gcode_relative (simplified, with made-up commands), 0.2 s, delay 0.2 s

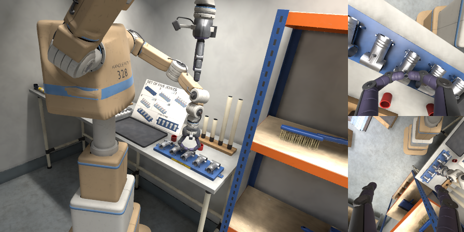R 364 -189 541, 0 0 -100, 0 100 0, 126, tips 0 -74 146, 0 74 147. L 404 139 56, 0 0 -100, -100 2 0, 5, tips 0 12 130, 0 -10 130. Base. Camera 324 -867 670, -2 92 -39, 99 6 10

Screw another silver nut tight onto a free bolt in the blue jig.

T2 G91 G1 X-0.4 Y-0.8 Z-2.8 A0.0 B0.0 C0.0 S0.0
